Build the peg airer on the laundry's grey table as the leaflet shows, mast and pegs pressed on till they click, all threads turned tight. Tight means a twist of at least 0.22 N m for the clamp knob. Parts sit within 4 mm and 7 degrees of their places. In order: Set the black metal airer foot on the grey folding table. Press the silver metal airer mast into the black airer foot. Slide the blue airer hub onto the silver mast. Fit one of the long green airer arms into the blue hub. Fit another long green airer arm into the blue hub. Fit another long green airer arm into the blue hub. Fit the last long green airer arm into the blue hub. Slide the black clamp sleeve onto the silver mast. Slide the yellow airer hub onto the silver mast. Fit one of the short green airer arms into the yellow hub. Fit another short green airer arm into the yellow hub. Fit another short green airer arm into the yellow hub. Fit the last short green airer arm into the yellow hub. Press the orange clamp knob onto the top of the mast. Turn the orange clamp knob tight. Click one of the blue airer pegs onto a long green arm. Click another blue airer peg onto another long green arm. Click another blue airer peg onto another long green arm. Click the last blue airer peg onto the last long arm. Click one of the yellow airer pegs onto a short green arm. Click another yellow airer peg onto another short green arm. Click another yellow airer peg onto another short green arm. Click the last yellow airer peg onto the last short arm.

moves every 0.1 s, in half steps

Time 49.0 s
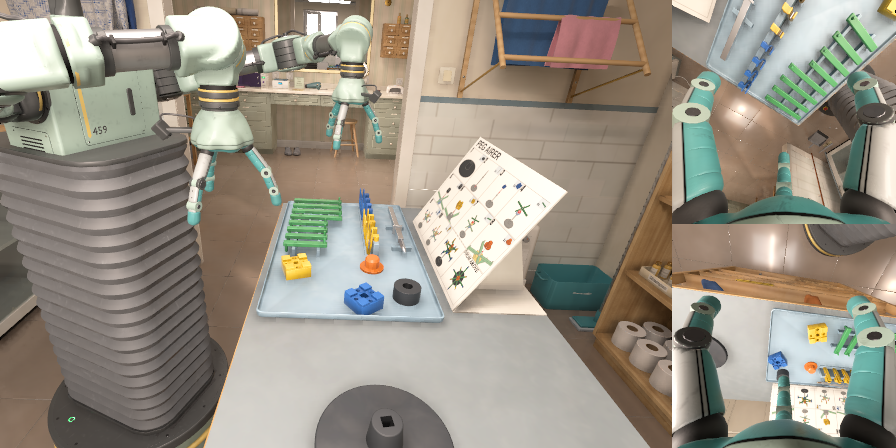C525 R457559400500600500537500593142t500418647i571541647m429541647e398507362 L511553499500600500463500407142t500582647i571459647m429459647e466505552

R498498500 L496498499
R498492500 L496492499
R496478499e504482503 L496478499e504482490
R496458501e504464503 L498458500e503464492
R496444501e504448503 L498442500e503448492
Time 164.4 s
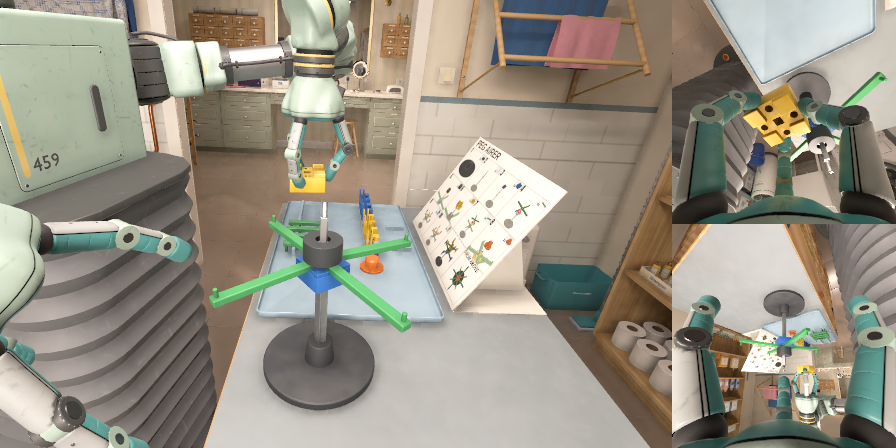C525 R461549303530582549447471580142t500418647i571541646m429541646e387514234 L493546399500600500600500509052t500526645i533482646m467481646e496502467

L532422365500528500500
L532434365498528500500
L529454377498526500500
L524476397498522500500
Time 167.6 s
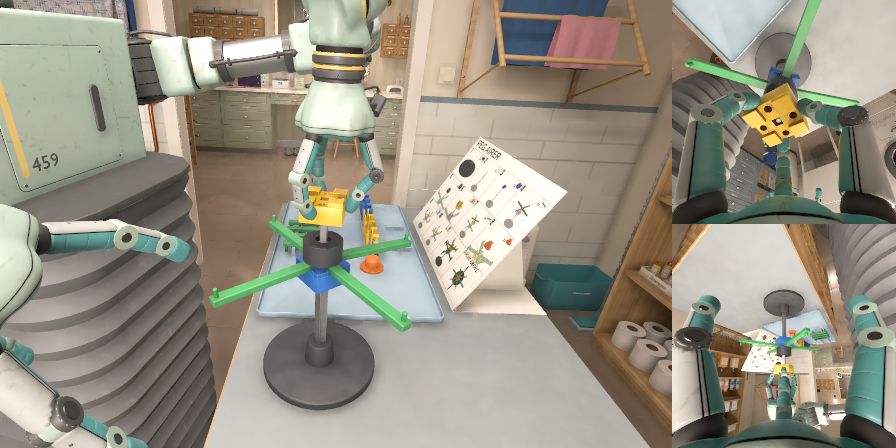C525 R461549303530581549447471580142t500418647i571541646m429541646e387514234 L501544365499600500599501485052t500525645i533481646m467480646e503497435

L498502502
L500500502
L500500500500498500500
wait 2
L498502502
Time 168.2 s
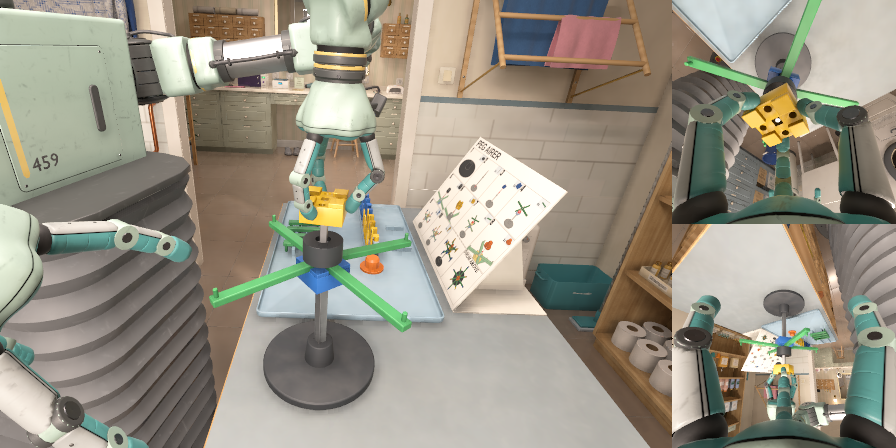C525 R461549303530582549447471580142t500418647i571541646m429541646e387514234 L501544365499600501599502486052t500525645i534481646m468479646e503497434

L498504502
L497506504i476507493m521509494
L497502504
hold
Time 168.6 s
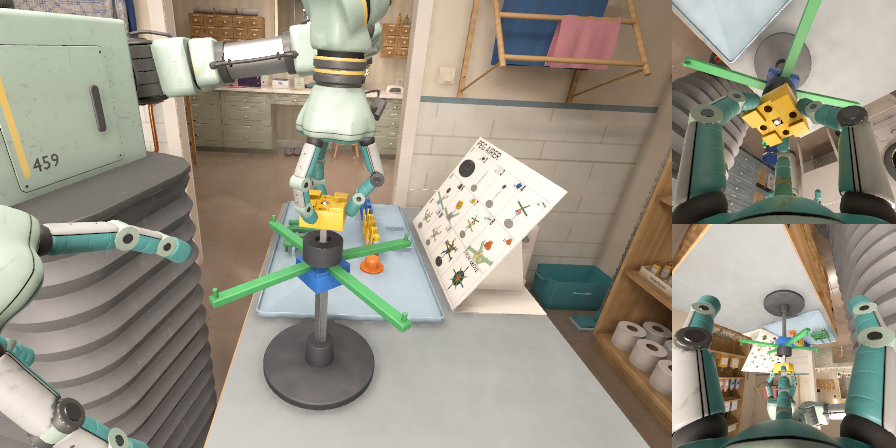C525 R461549303530581549447471580142t500418647i571541646m429541646e387514234 L501545365499600501599502486052t500525645i533480646m467480646e503498434

hold
L497508504
L497520504
L497530504t500492497m523509492
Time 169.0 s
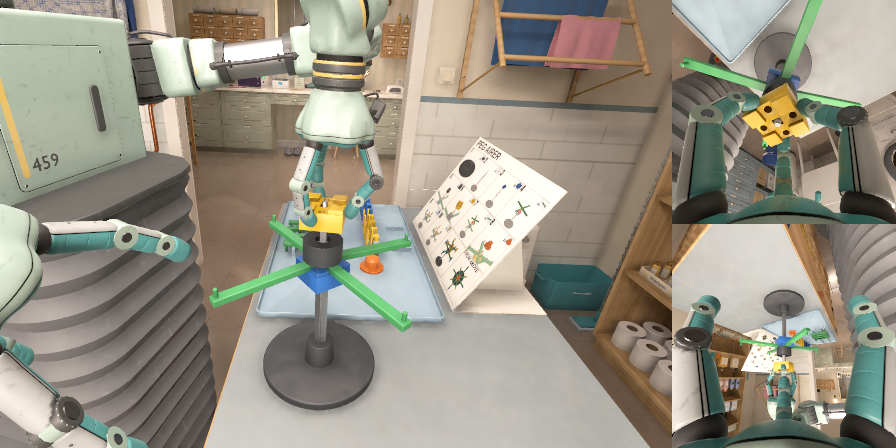C525 R461549303530581549447471580142t500418647i571541646m429541646e387514234 L501546365499600501599501486052t500525645i533480646m467480646e503499435

L497532504
L497526504498500500500
L497520504t500494498i483506495m517506495
Lt500498499i494502499m506502499
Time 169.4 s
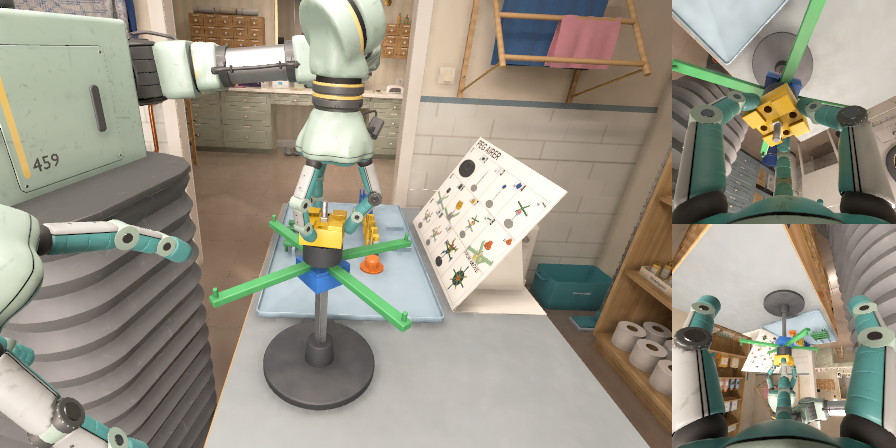C525 R461549303530582549447471580142t500418647i571541646m429541646e387514234 L501552365499600500599501486052t500525645i533480646m467480646e504503435

Lt500501500i501500500m499500500
Lt500502500i502499500m498499500
Lt500503500i503498500m498498500
Lt500504500i503497500m497498500
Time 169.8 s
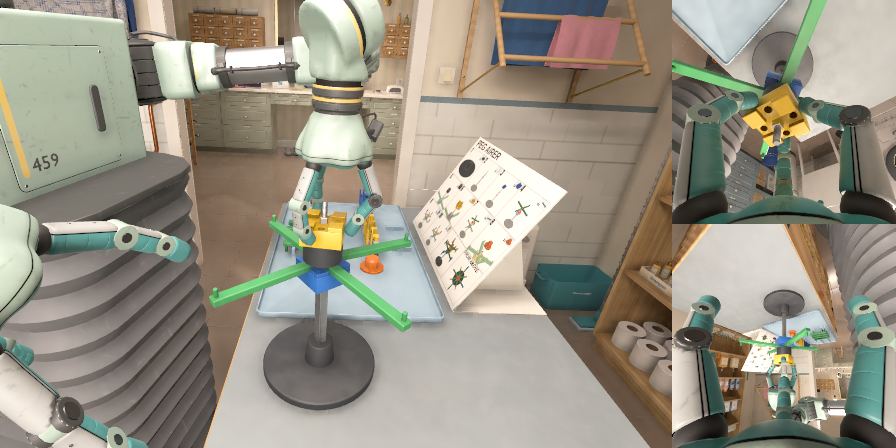C525 R461549303530581549447471580142t500418647i571541646m429541646e387514234 L501553365499600500599501486058t500528646i536479646m464479646e504503435

Lt500516500i508495500m491495500
Lt500515501i506497500m493496500
Lt500512501i503499500m497498500
Li498502500m502501500
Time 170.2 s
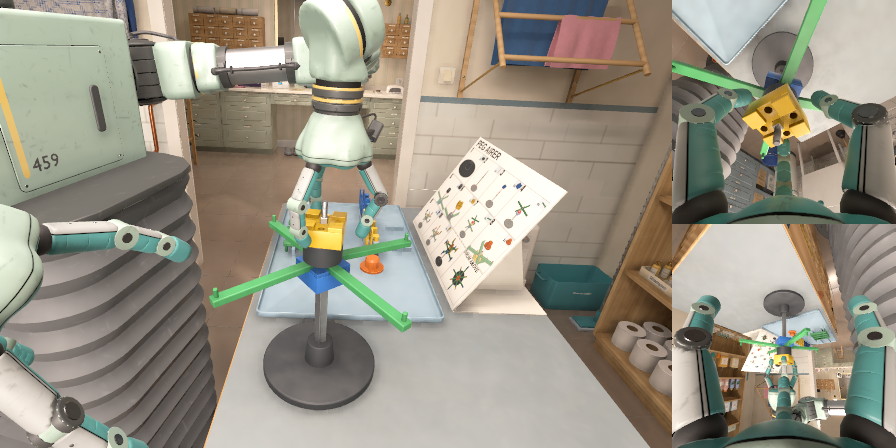C525 R461549303530582549447471580142t500418647i571541646m429541646e387514234 L501553365499600500599501486077t500543646i541476646m457475646e504503435

Lt500502500m504502500
Lm503502500
Lt500501500
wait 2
L498476502
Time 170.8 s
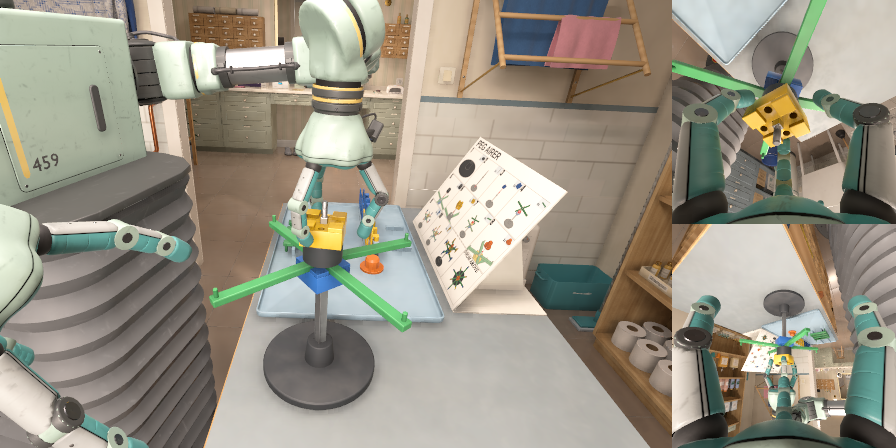C525 R461549303530582549447471580142t500418647i571541646m429541646e387514234 L501553365499600500599501486074t500545647i539477646m461477646e504503435

L498452502
L498428502
L497418508500498500500
L495428528500486498500
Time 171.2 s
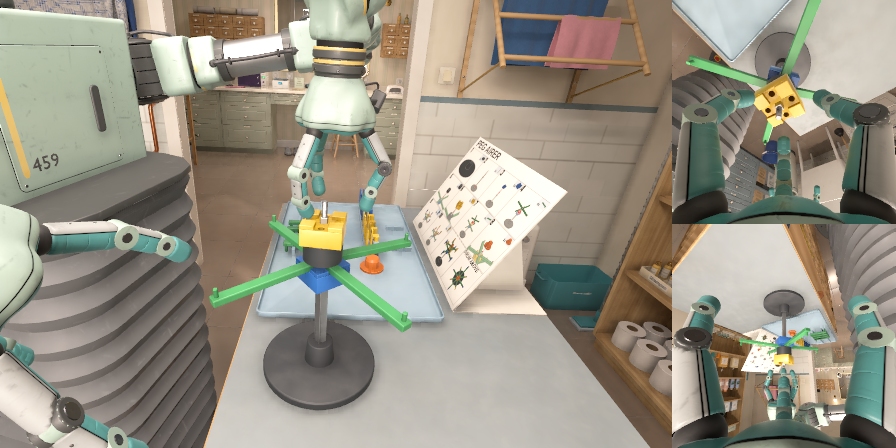C525 R461549303530581549447471580142t500418647i571541646m429541646e387514234 L501541366499600500599501487074t500545647i539477646m461477646e503496435

L490446555502470498500t500496500i497502500m503502500
L484476595505448497500t500488500i490506500m510506500e491500576
L478498626505432497500t500488500i490506500m510506500e487524607
L473522645505420495500t500488500i490506500m510506500
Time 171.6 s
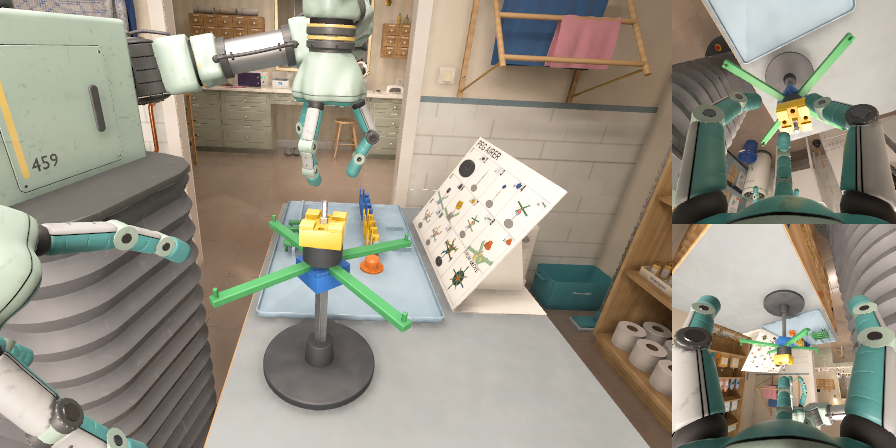C525 R461549303530581550447471580142t500418647i571541646m429541646e387514234 L499537382501600502598499518054t500534647i531482647m469482647e501494447

L472536651505416495500t500489500i490506500m510506500
L472550649505416495500t500495500i495503500m509505500
L472556647505416495500t500495500i496502500m504502500
L473566643507418495500t500498500
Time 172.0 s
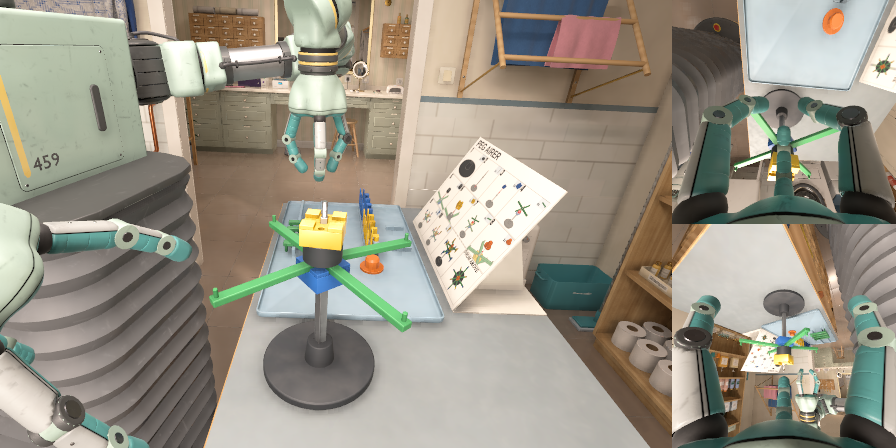C525 R461549303530581549447471580142t500418647i571541646m429541646e387514234 L495546408503600505577495564037t500526647i524486647m477487647e495503470

L474574640507420495500t500494498i493504498m505503498
L475582634505424497500t500499500i498502500m502501500
L475590630505428497500t500496498i495503498m506504498
L477600622505432497500t500502501i501499501m499500501
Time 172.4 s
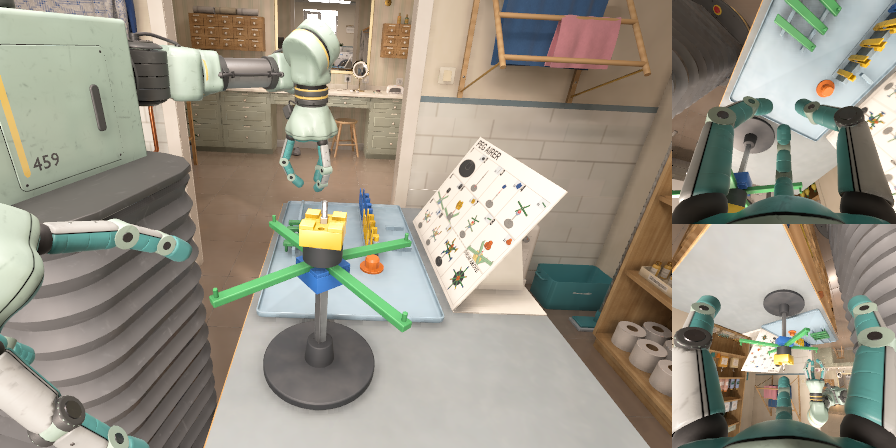C525 R461549303530581549447471580142t500418647i571541646m429541646e387514234 L492559429502600508545492589030t500523646i520488646m480488646e481513492

L478608614505436495500i501499501
L481618598505444497500
L483626584505452497500
L487624563505464497500
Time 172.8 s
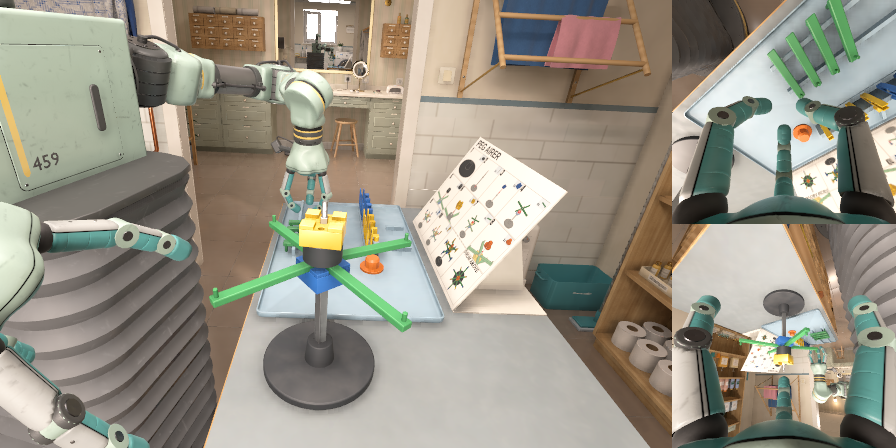C525 R461549303530582549447471580142t500418647i571541646m429541646e387514234 L488583448500599511508489599033t500525647i521488647m479488647e464522506

L490614543503476496500
L494590521500488498500
L496566510
L498536502
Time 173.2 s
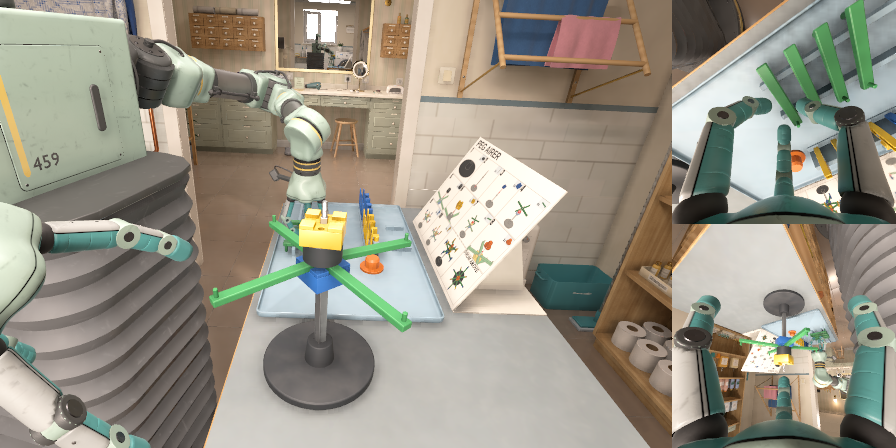C525 R461549303530582549447471580142t500418647i571541646m429541646e387514234 L488598452500599512500488599033t500525647i521488647m479488647e459527508

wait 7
L498496500
hold
hold
hold
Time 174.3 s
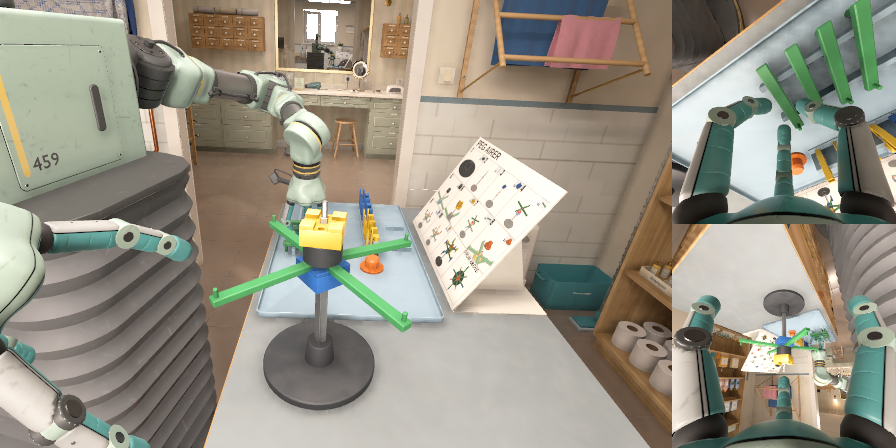C525 R461549303530582549447471580142t500418647i571541646m429541646e387514234 L488599452500599512500488599033t500525647i521488647m479488647e459528508

L498514498
L498528498500498500500i499500500m501500500
L496538497t500495498i493504497m506503497
L496538499t500497500i497502500m503501500
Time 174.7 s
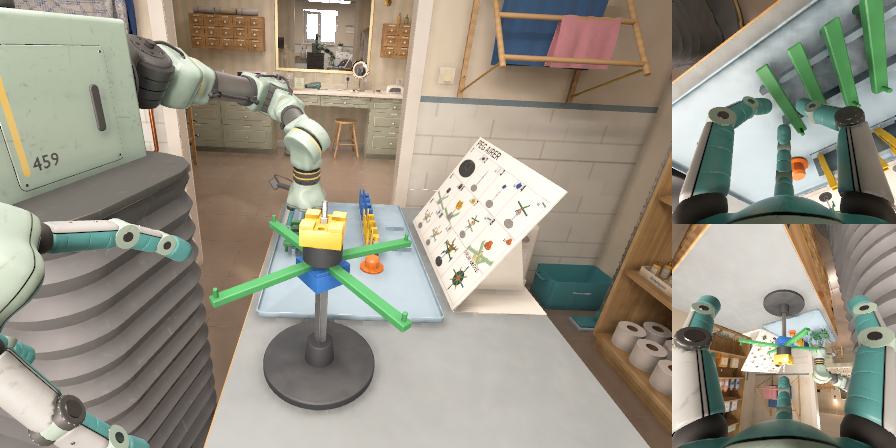C525 R461549303530582549447471580142t500418647i571541646m429541646e387514234 L488602452500599512500488599032t500525647i521488647m479488647e460530508

L498530500t500495499i495504498m506503498
L498520502t500488495i486509493m515509493
Lt500498499i497502499m503502499
L498502500t500492497i492505496m507505497
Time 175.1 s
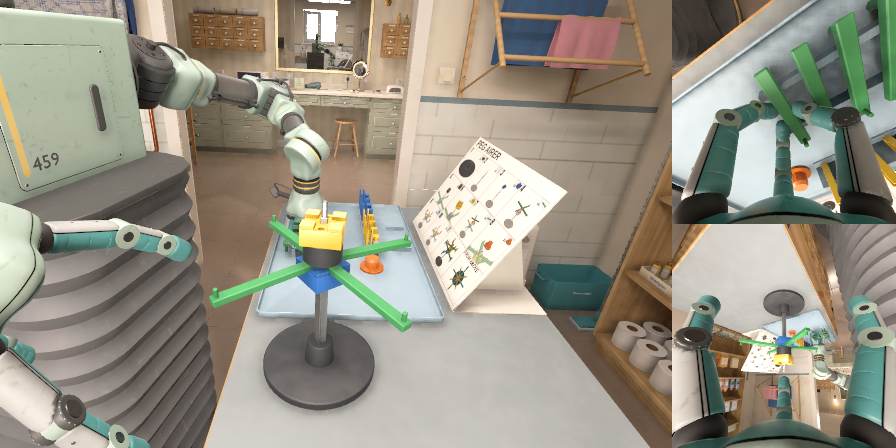C525 R461549303530582549447471580142t500418647i571541646m429541646e387514234 L488607452500599512499488599016t500519645i512492644m489491643e460532507

Lt500487494i489509494m509508494
Lt500479489i481514486m518513487
Lt500477487i480515484m520515484
L498500502t500476487i480515484m519515485
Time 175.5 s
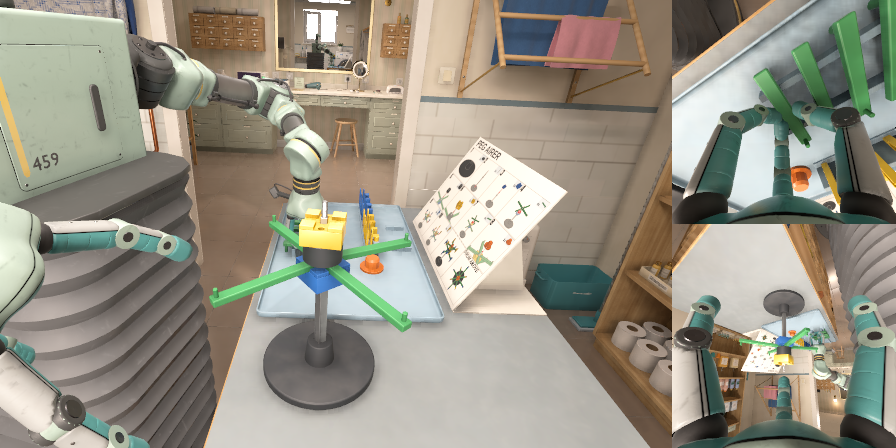C525 R461549303530582549447471580142t500418647i571541646m429541646e387514234 L488608452500599512499488599009t500519645i506493641m494493641e460532507

hold
hold
L498476502
L498450500
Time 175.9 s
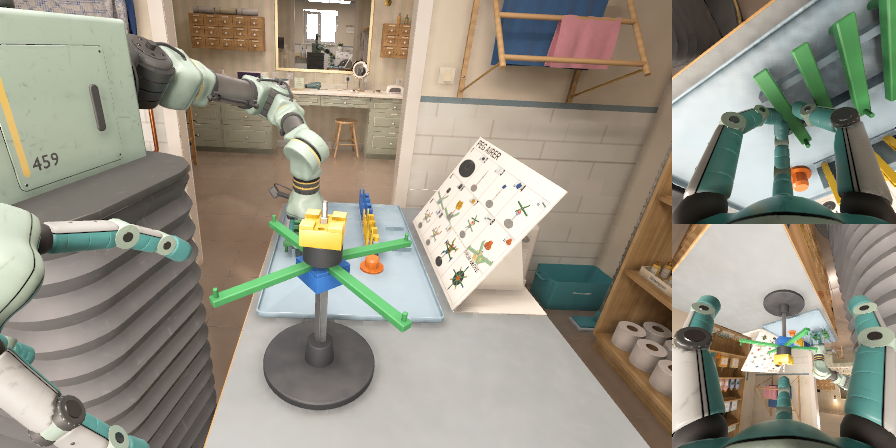C525 R461549303530582549447471580142t500418647i571541646m429541646e387514234 L488607452500599512499488599008t500518645i505493641m494493641e460532507

L503410492
L505380481500502500500
L511364459e544460479
L517360438502504500500e572460458
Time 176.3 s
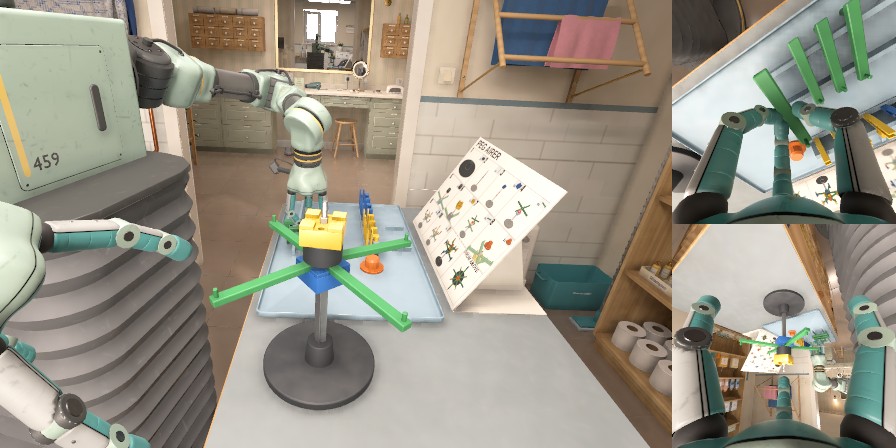C525 R461549303530582549447471580142t500418647i571541646m429541646e387514234 L488592450500599512500488599009t500518645i505493641m494493641e462526507

L525368415
L532376400504506501500
L536388386504506501500
L537398379504506501500e613440377
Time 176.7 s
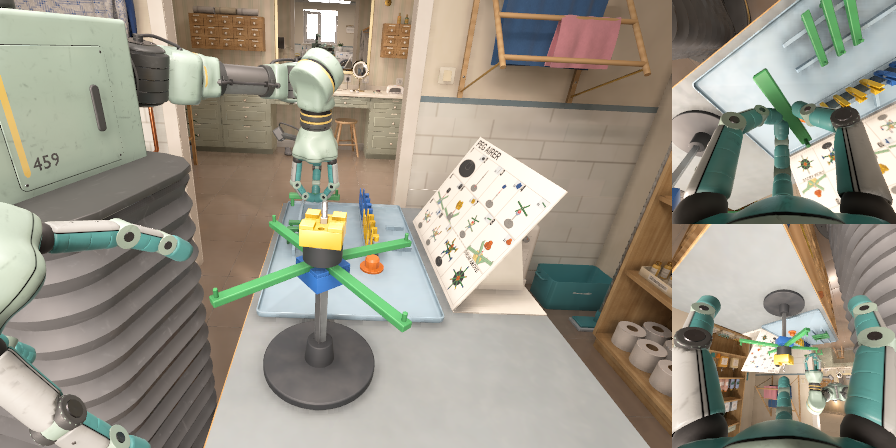C525 R461549303530582549447471580142t500418647i571541646m429541646e387514234 L494567433500599514503486599009t500518645i505493641m494493641e480519493

L538406373502506500500e598428371
L539414369502506500500
L540422365502506498500e571426362
L542428361502506498500e558426356
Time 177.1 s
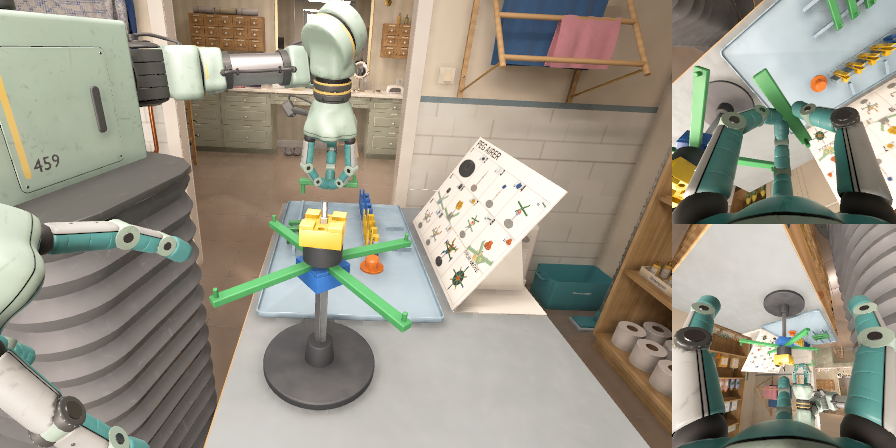C525 R461549303530582549447471580142t500418647i571541646m429541646e387514234 L500554413500599515506485599009t500518645i505493641m494493641e495506470

L545436358502508498500
L545444358502508498500
L543452355502508498500
L543462357502506498500
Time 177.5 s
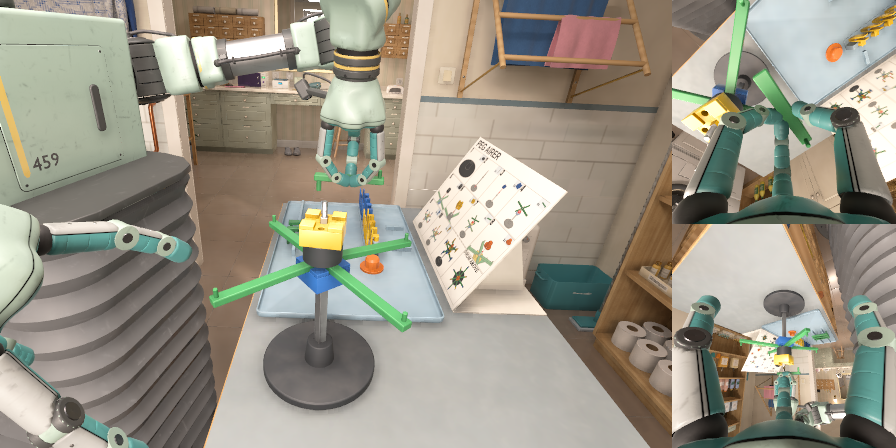C525 R461549303530582549447471580142t500418647i571541646m429541646e387514234 L508543387501598517510483598009t500518645i505493641m494493641e502495443

L541478369500506498500
L535494390500506498500
L525514427
L513524462
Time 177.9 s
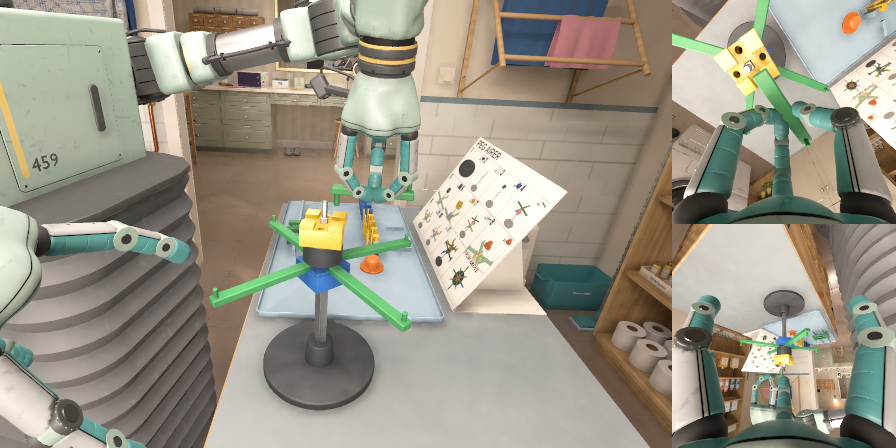C525 R461549303530581549447471580142t500418647i571541646m429541646e387514234 L515540363502598519514481597009t500518645i505493641m494493641e501491422

L504522487
hold
hold
L498498502
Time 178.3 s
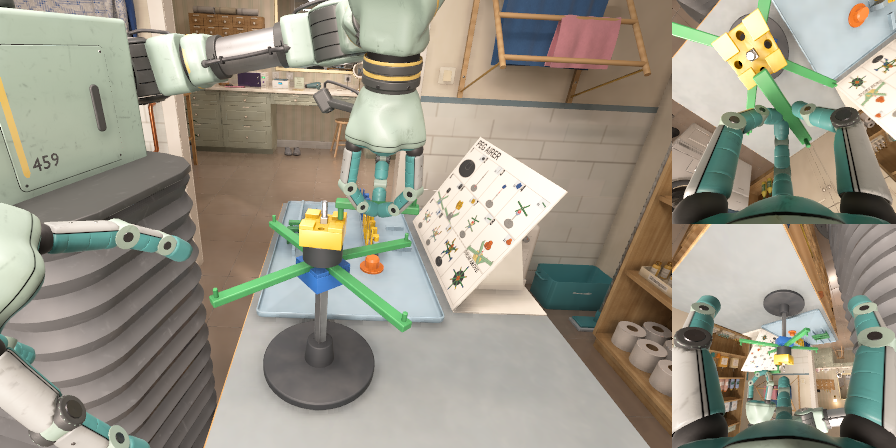C525 R461549303530582549447471580142t500418647i571541646m429541646e387514234 L516543361503598518514481597009t500518645i505493641m494493641e502493420

hold
hold
L499500506500498500500
L498504510502494500500
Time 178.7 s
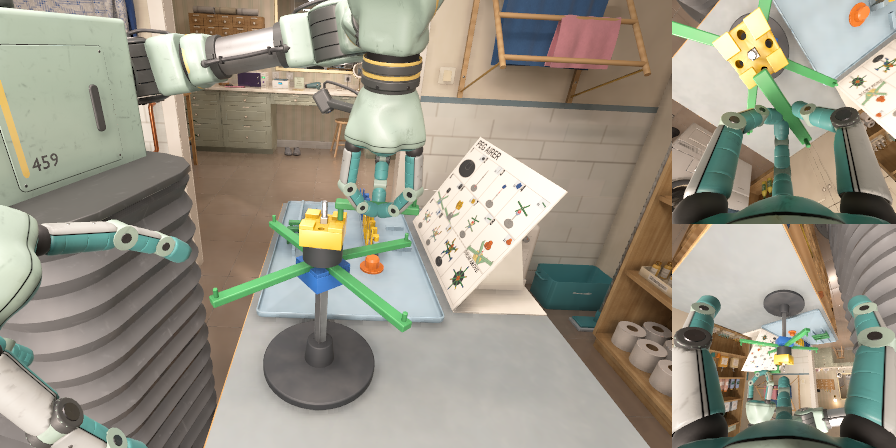C525 R461549303530581549447471580142t500418647i571541646m429541646e387514234 L516543361503598518514481597009t500518645i505493641m494493641e502493419

L498508510
L497510508
L495512503500498500500
L495514503
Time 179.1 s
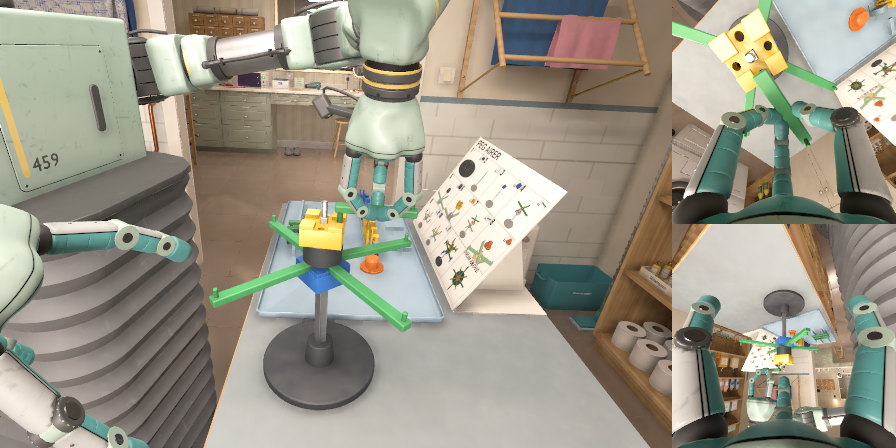C525 R461549303530582549447471580142t500418647i571541646m429541646e387514234 L516545362502598519511481597009t500518645i505493641m494493641e502495420

hold
L497504504
hold
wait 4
L497498506
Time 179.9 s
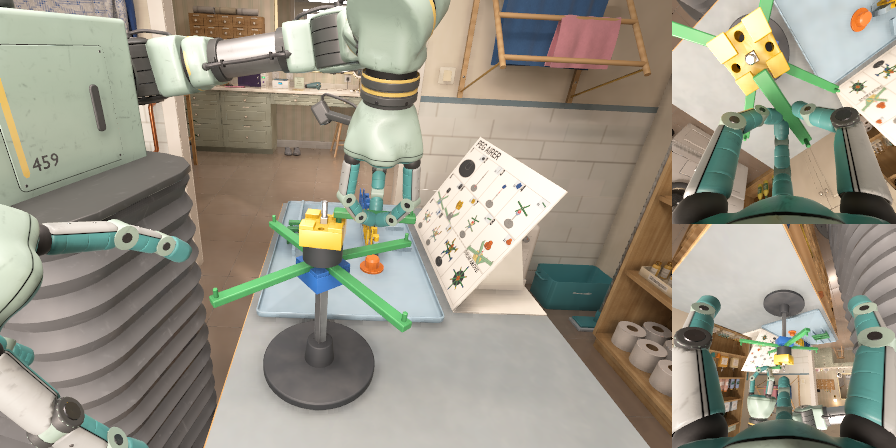C525 R461549303530581549447471580142t500418647i571541646m429541646e387514234 L516547362502598519511481597008t500518645i505493641m494493641e502496420

hold
hold
hold
L497504504
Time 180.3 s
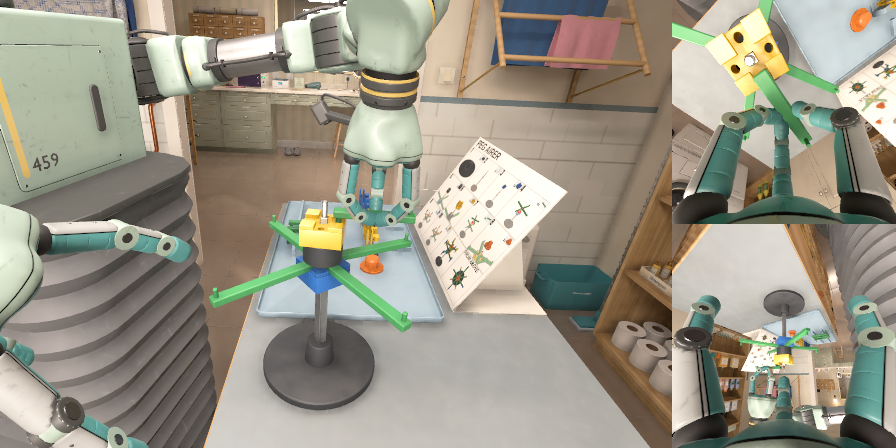C525 R461549303530582549447471580142t500418647i571541646m429541646e387514234 L516547362502598519511481597008t500518645i505493641m494493641e502496420

L497512504
L497514504
L497512504t500482491i486512489m514511489
Lt500494498i495504497m505504497
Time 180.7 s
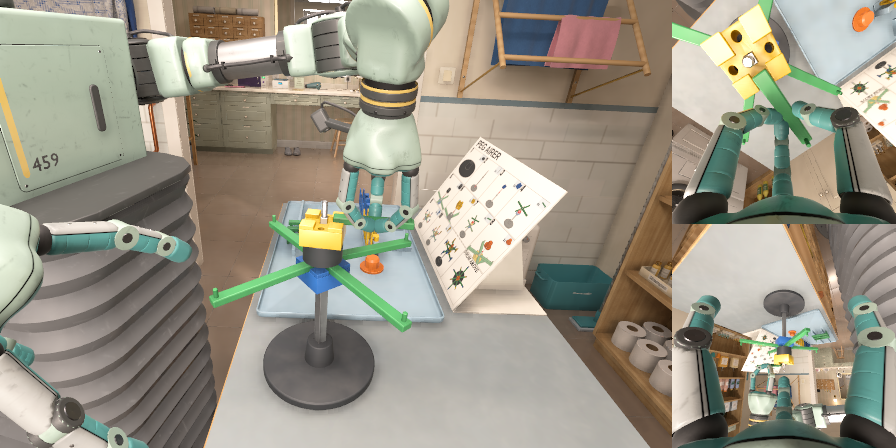C525 R461549303530582549447471580142t500418647i571541646m429541646e387514234 L516550362502598519511481598009t500519645i505493641m494493641e503498421

Lt500501500i501500500m499500500
Lt500502500i502499500m498499500
Lt500502499i502499500m498499500
hold
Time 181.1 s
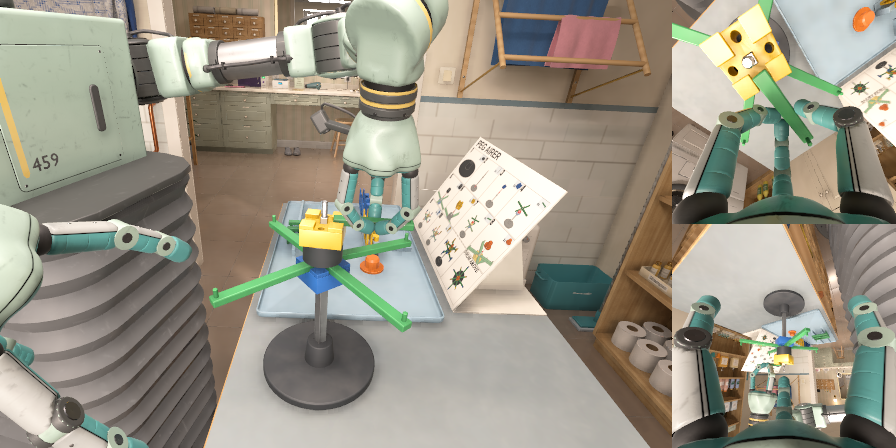C525 R461549303530581549447471580142t500418647i571541646m429541646e387514234 L516550362502598519511481597014t500522646i507491642m492492642e503498421

L500498502t500502499i503499500m498499500
L504498503t500506501i513495503m490496503
L508498501t500506501i515495504m488496504
Lt500504501m488496504
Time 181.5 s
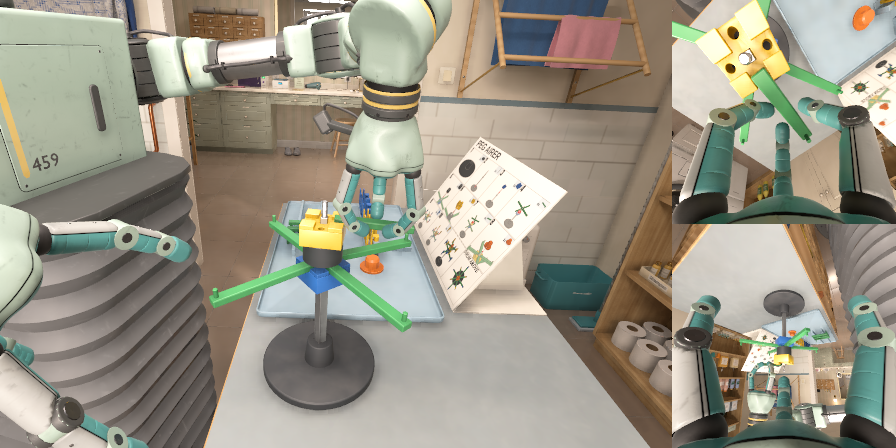C525 R461549303530582549447471580142t500418647i571541646m429541646e387514234 L517550362502598519511481597028t500527646i516488644m485489644e503498420

Lt500500501i507498502
Lm496498501
Li502500501m497499501
hold
Lt500501500
hold
L498494502
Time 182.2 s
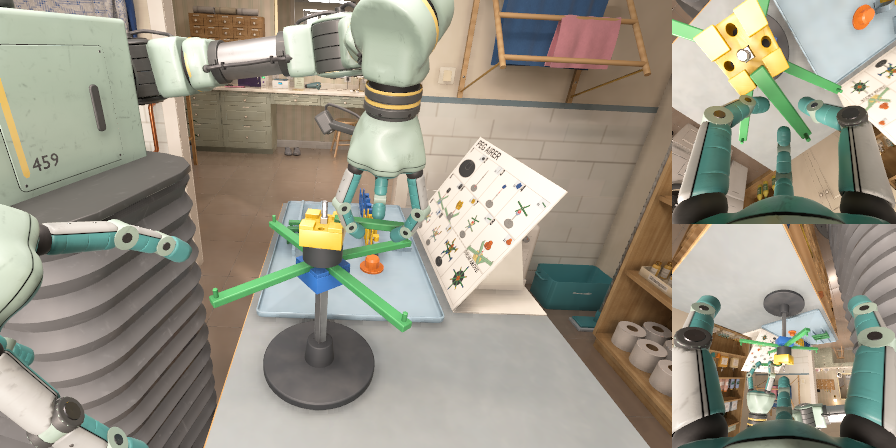C525 R461549303530582549447471580142t500418647i571541646m429541646e387514234 L517550362502598519511481597039t500528647i524486647m476486647e503498420

L498478500
L496458499
L491448515
L483450540498498500500t500497500i497502500m502501500
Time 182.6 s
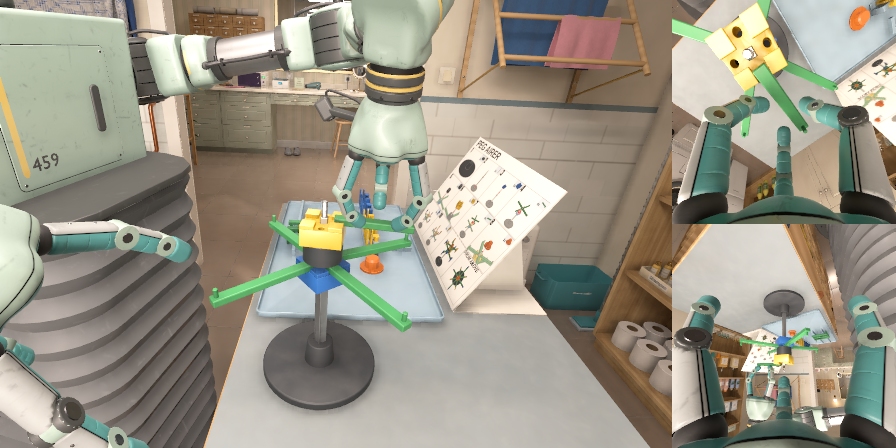C525 R461549303530581549447471580142t500418647i571541646m429541646e387514234 L517545362502598519511481597039t500528647i524486647m476486647e502494420

L471468582t500494498i493504497m507504497
L463486619498496502500t500497500i498501500m502501500
L457506645498496502500t500493498i492504497m508505497
L453520654498494502500t500501501i502499501m498499501e488538650
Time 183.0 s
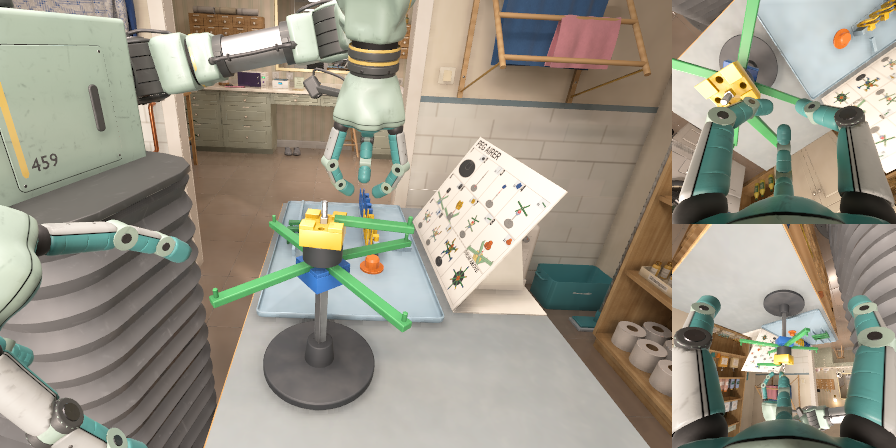C525 R461549303530581550447471580142t500418647i571541646m429541646e387514234 L512541379502598518509482598029t500523646i519489645m480489646e502493439

L451530656498494502500i502499501
L451538654498494500500
L451544652498496502500m498499501
L452550650498496502500
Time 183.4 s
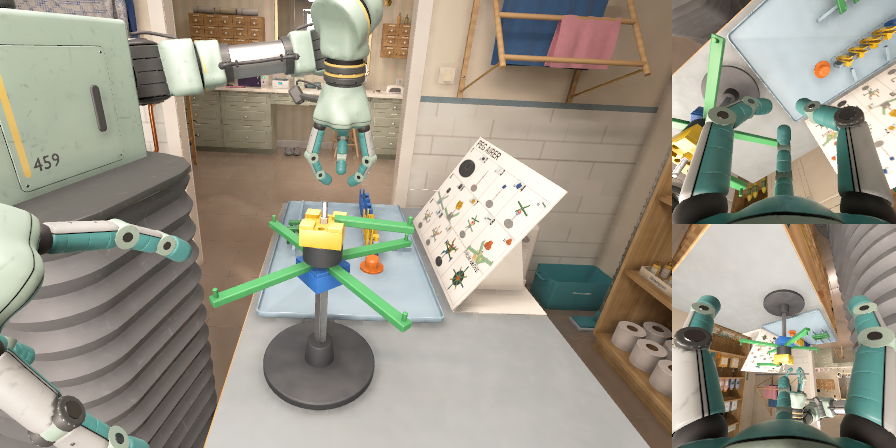C525 R461549303530581549447471580142t500418647i571541646m429541646e387514234 L504548406501599516506484599032t500524647i521488646m479488646e497501466

L454554648498494502500
L454560646498494502500
L455566644
L455572640498496500500
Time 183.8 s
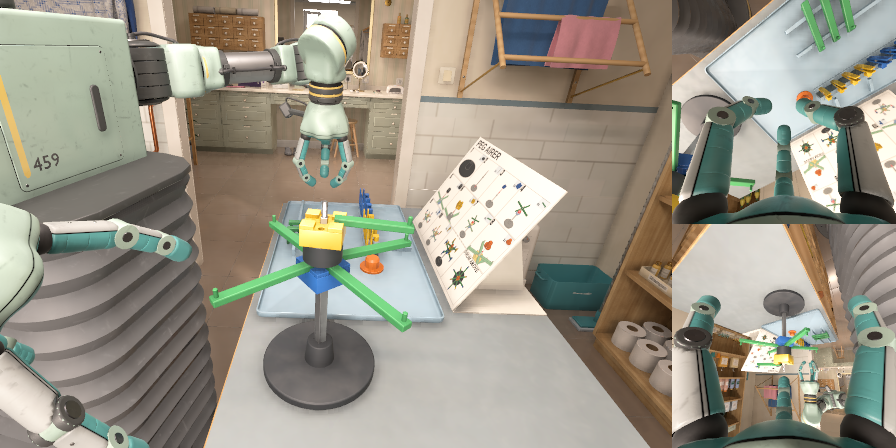C525 R461549303530581549447471580142t500418647i571541646m429541646e387514234 L496558432500599514503486599033t500524647i521488646m479488647e481509491

L458580637498496500500
L459590629498496500500
L464604614498496500500
L469614594
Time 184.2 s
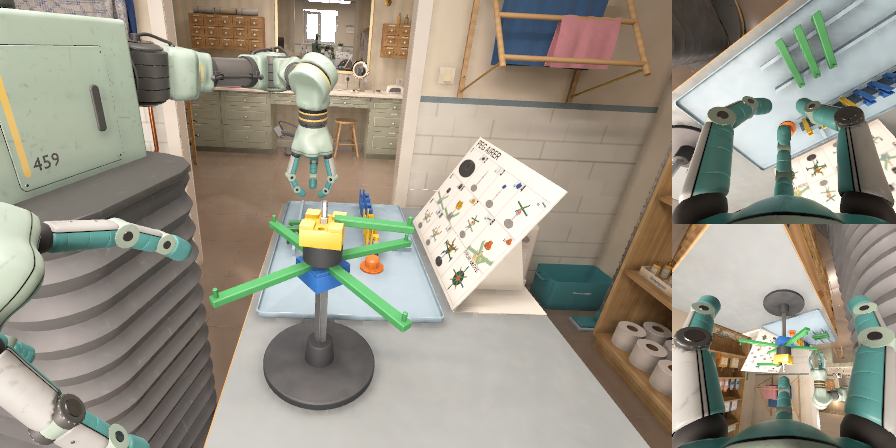C525 R461549303530582549447471580142t500418647i571541646m429541646e387514234 L490574454500599512501488599033t500524647i521488646m479488647e459515510

L479618563500498500500
L488612534
L494592511
L496566501
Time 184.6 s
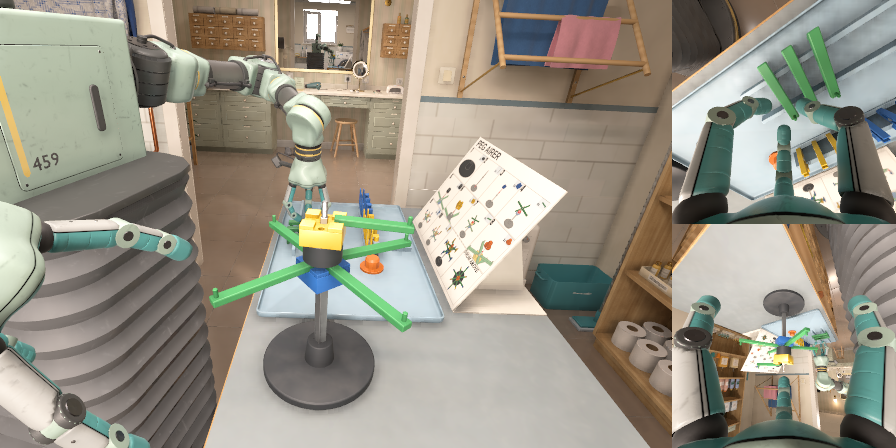C525 R461549303530582549447471580142t500418647i571541646m429541646e387514234 L488592463499599512500488599033t500524647i521488646m479488647e452519513

L496536499
hold
hold
hold
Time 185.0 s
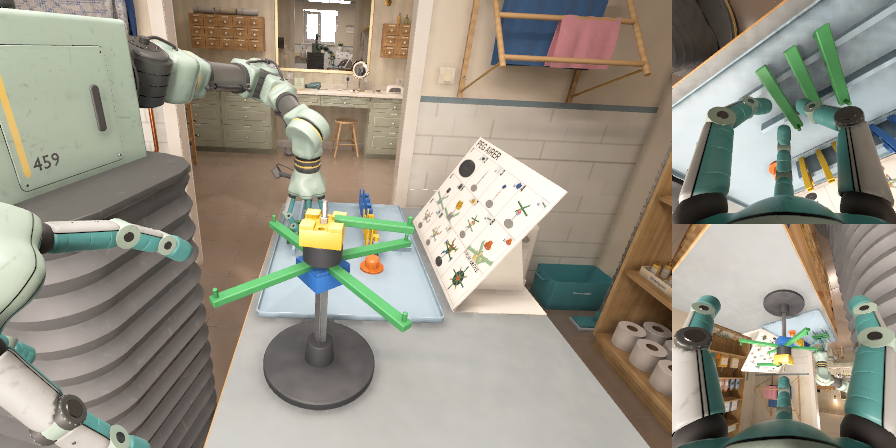C525 R461549303530582549447471580142t500418647i571541646m429541646e387514234 L487599463500599512500488599033t500524647i521488646m479488647e452521513

L498498500
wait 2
L498498498
L498498498
L498498498
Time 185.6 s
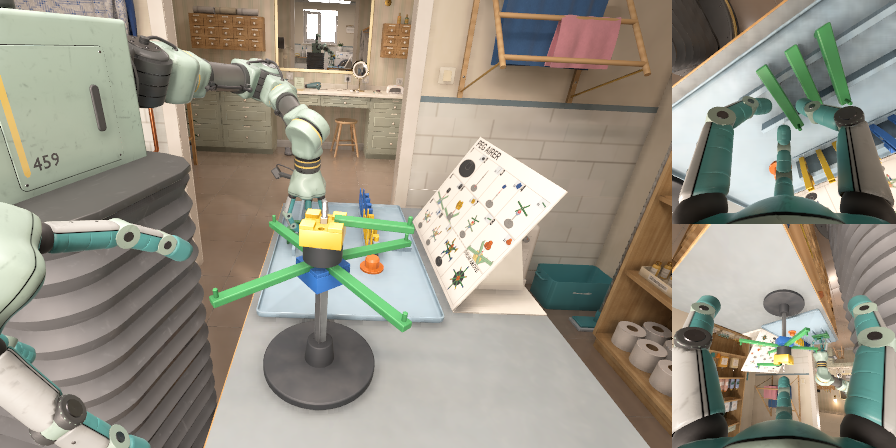C525 R461549303530582549447471580142t500418647i571541646m429541646e387514234 L487599462500599512500488599033t500524647i521488646m479488647e453521513

hold
hold
L498506498
L498516498
L498526498
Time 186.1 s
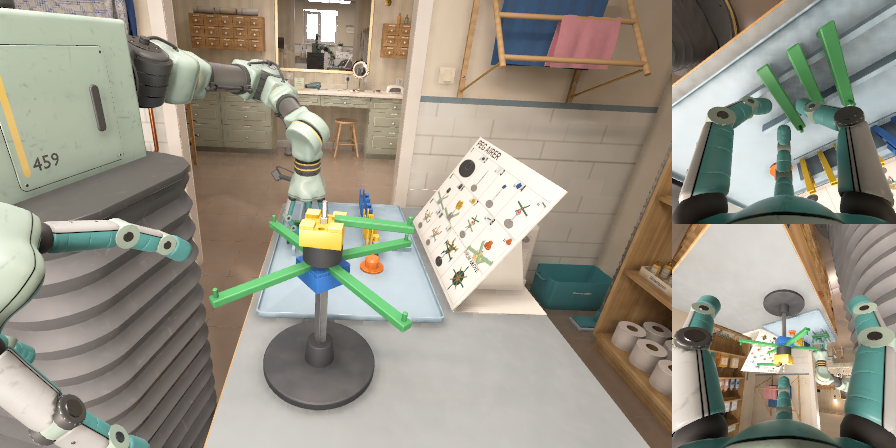C525 R461549303530582549447471580142t500418647i571541646m429541646e387514234 L488600462500599512500488599033t500524647i521488646m479488647e453521513

L498532500t500498500i498501500m502501500
L498530500t500495498i494503498m506503498
L498524500t500497500i498501500m503501500
L498518500t500495498i495503498m506503498
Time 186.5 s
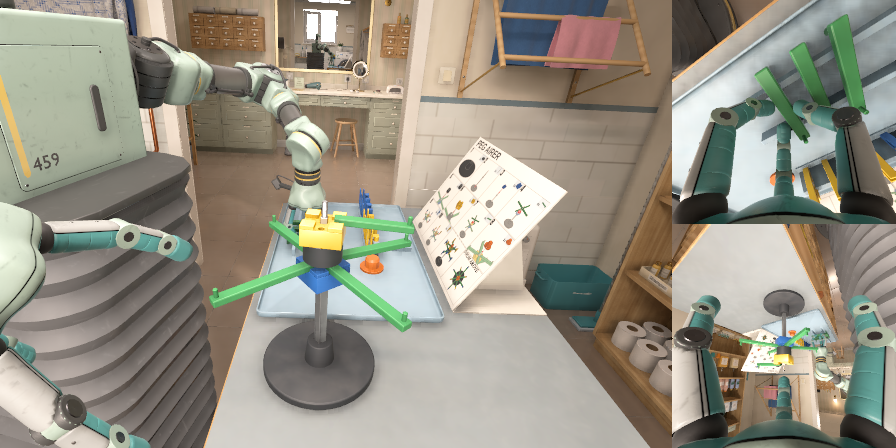C525 R461549303530582549447471580142t500418647i571541646m429541646e387514234 L488606462500599512500488599025t500521646i518489646m482489646e454523512

L498512500t500488495i486508493m514509493
L498508500t500480490i477514485m523514485
Lt500483492i480512488m519512488
Lt500484493i488510492m513510492
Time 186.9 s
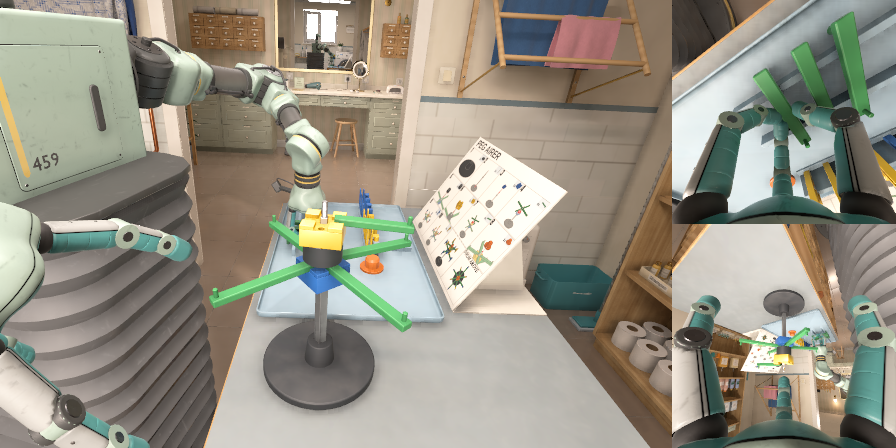C525 R461549303530582549447471580142t500418647i571541646m429541646e387514234 L488608462500599513500487599009t500518645i506492641m494492641e455524511

Lt500482492i489510493m511510493
Lt500477488i484514487m516514487
Lt500477487i483514486m517514485
Lt500476487i482515485m518515485
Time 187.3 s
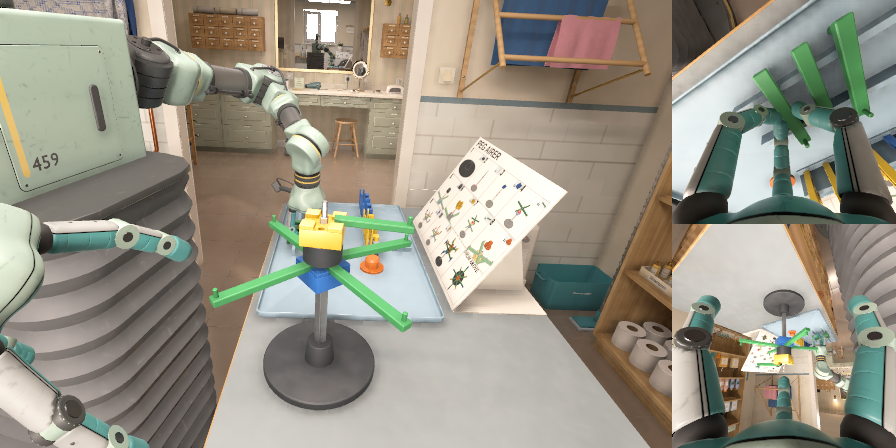C525 R461549303530582549447471580142t500418647i571541646m429541646e387514234 L488608462500599513500487599009t500518645i506492641m494492641e455524511

hold
Lt500476486
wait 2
L498478500
L498452500
L499412494498502500500
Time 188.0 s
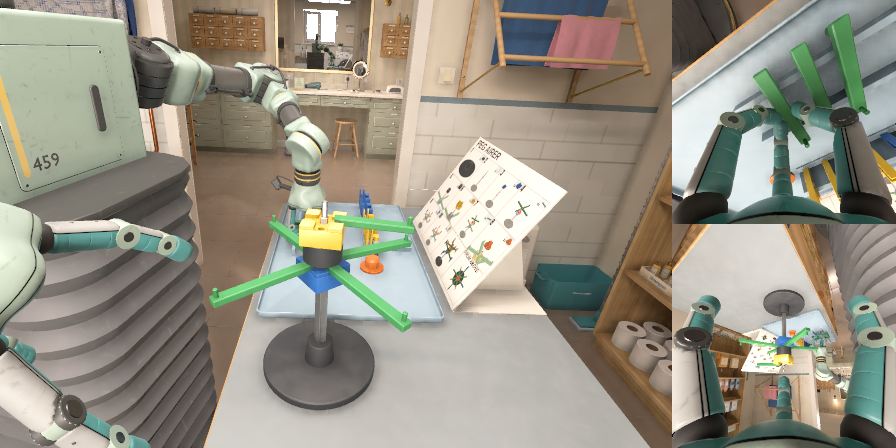C525 R461549303530582549447471580142t500418647i571541646m429541646e387514234 L488606462500599513500487599009t500518645i506492641m495492641e454523512

L499382484500508500500
L501364460500518500500e524462492
L503360438500526500500e549466476
L505364416500536500500
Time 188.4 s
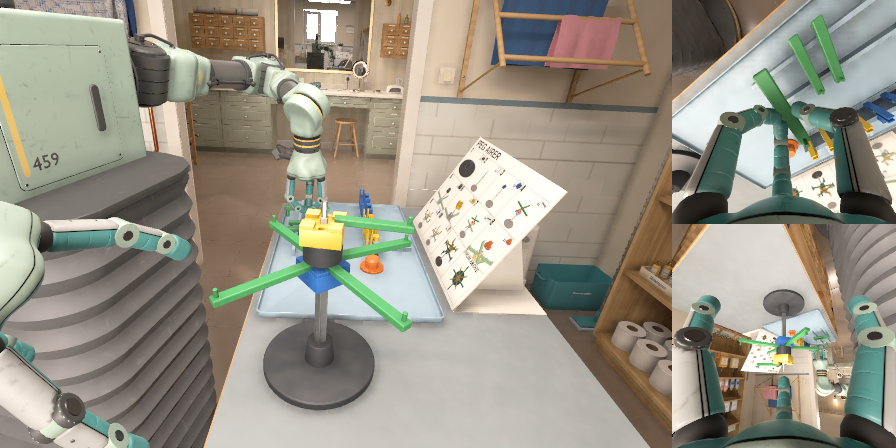C525 R461549303530582549447471580142t500418647i571541646m429541646e387514234 L488586458501599512506488599009t500518645i506492641m495492641e456517511

L505374401502542500500
L505384389502548498500
L506390381502552498500
L505398375502556498500
